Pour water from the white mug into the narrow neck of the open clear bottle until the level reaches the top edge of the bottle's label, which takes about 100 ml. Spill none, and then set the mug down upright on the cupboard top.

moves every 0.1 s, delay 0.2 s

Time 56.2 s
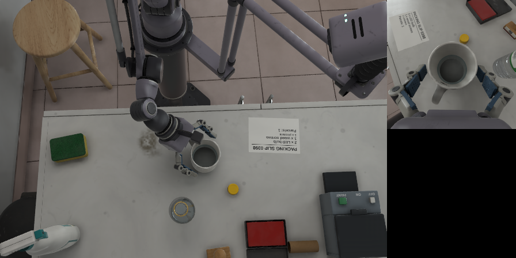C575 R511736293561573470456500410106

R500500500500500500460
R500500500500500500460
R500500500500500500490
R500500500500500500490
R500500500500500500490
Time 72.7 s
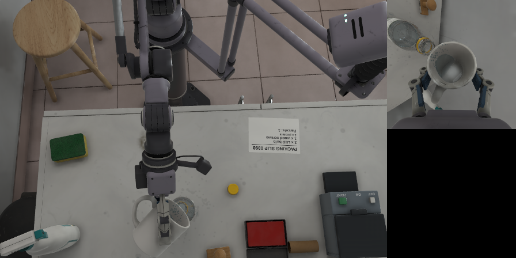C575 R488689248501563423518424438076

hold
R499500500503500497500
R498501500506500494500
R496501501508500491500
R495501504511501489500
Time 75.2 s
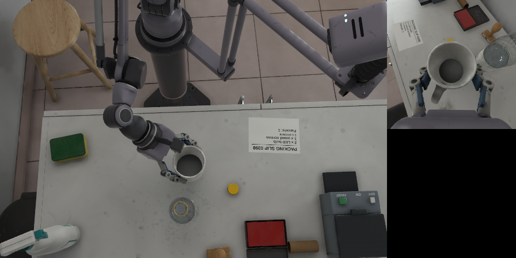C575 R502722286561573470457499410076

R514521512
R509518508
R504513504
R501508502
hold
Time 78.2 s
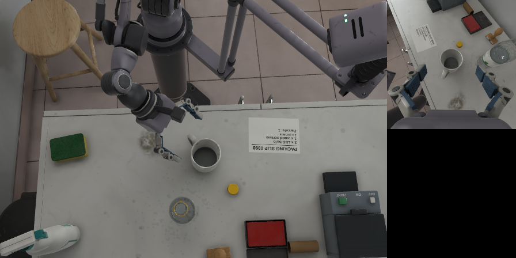C575 R501708298561573470456500410106

hold
hold
hold
hold
hold
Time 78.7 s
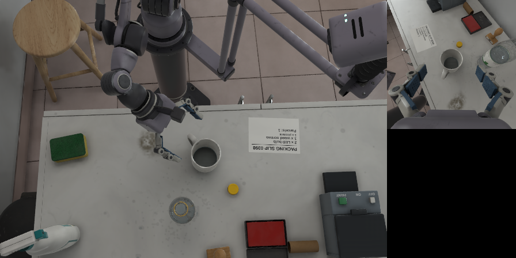C575 R501708298561573470456500410106

hold
hold
hold
hold
hold
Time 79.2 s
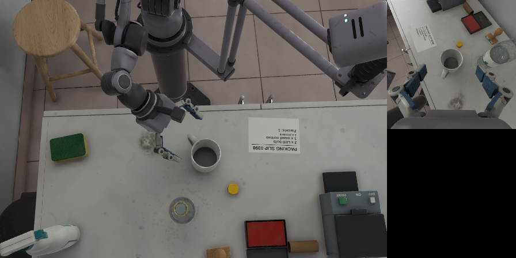C575 R501708298561573470456500410106

hold
hold
hold
hold
hold
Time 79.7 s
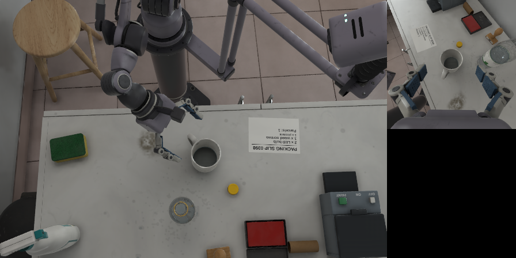C575 R501708298561573470456500410106

hold
hold
hold
hold
hold
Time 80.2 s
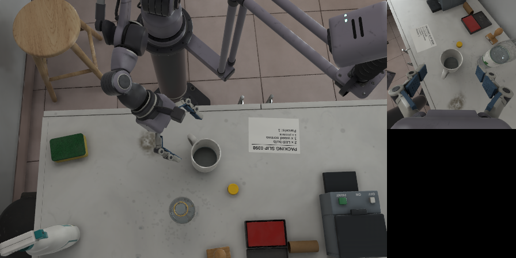C575 R501708298561573470456500410106

hold
hold
hold
hold
hold
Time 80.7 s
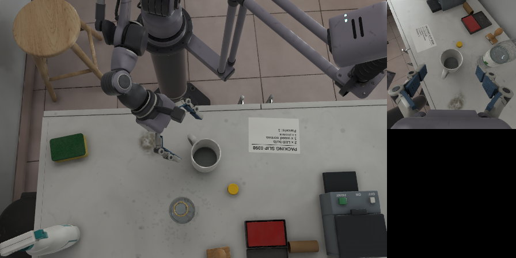C575 R501708298561573470456500410106

hold
hold
hold
hold
hold
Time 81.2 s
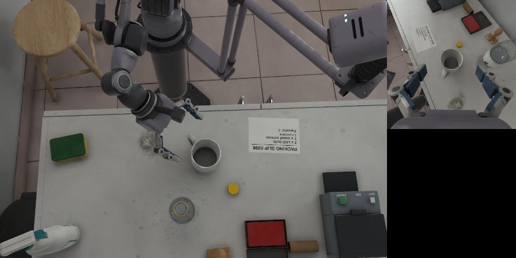C575 R501708298561573470456500410106

hold
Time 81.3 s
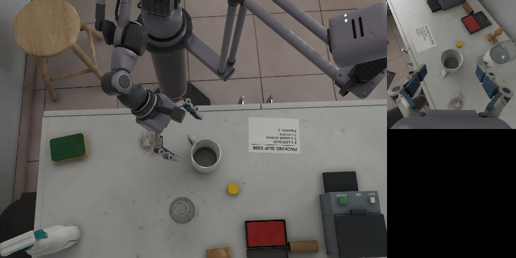C575 R501708298561573470456500410106

hold
hold
hold
hold
hold
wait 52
done
